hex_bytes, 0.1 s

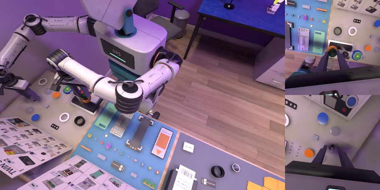R -675 784 424, 0 100 0, -99 0 14, 50. L -299 646 367, 0 100 0, -99 0 12, 35. Base. Camera 826, 1 87 49, 100 -2 0

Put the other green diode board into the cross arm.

8008008008008008009C480280180A800800800C0D800800800
